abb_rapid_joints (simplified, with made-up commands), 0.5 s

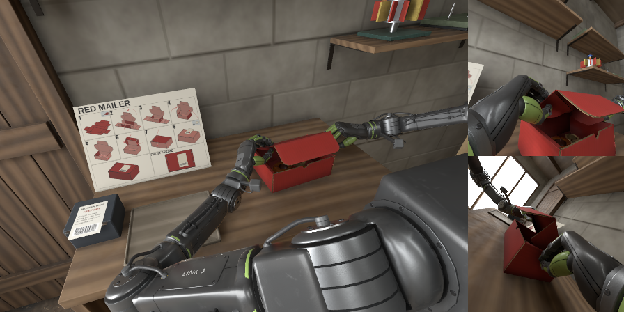R joints 90 52 -117 89 22 41 57, 513 -108 908, 18 68 -71, 18 68 71, 0, tips 14 40 124, 22 48 124, 4 50 125, -12 51 122, -28 53 109. L joints 38 59 -61 109 60 23 38, 502 110 972, 37 -89 -26, -63 -3 -77, 6, tips 15 -40 121, 21 -60 123, 4 -62 124, -13 -64 120, -27 -64 109. Torso joints 358. Base. Camera -64 351 1379, 80 -17 -57, -26 -96 -8
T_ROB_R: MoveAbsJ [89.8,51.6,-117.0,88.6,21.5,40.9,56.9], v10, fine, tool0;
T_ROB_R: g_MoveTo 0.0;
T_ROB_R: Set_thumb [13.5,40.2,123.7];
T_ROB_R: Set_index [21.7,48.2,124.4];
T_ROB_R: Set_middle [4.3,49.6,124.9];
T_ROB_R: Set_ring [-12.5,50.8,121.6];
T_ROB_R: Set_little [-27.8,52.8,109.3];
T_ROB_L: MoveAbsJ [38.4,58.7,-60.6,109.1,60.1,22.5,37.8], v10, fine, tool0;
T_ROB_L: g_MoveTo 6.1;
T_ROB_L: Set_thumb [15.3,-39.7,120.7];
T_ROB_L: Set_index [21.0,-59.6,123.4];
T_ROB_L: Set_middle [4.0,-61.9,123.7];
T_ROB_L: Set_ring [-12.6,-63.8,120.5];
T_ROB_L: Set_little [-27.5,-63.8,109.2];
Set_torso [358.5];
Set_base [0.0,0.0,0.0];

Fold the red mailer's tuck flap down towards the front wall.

T_ROB_R: MoveAbsJ [89.5,51.3,-116.9,88.6,21.7,40.7,56.7], v10, fine, tool0;
T_ROB_R: g_MoveTo 0.2;
T_ROB_R: Set_thumb [13.5,43.2,122.7];
T_ROB_R: Set_index [22.0,50.8,125.5];
T_ROB_R: Set_middle [4.6,49.3,124.7];
T_ROB_R: Set_ring [-12.5,51.3,121.6];
T_ROB_R: Set_little [-27.6,53.1,109.3];
T_ROB_L: MoveAbsJ [37.1,56.7,-56.7,110.9,66.0,15.2,34.8], v40, fine, tool0;
T_ROB_L: g_MoveTo 0.0;
T_ROB_L: Set_thumb [16.4,-47.7,118.8];
T_ROB_L: Set_index [20.1,-52.4,122.0];
T_ROB_L: Set_middle [4.0,-56.4,122.5];
T_ROB_L: Set_ring [-12.4,-64.0,120.8];
T_ROB_L: Set_little [-27.5,-60.0,109.2];
Set_base [0.0,-0.1,0.0];
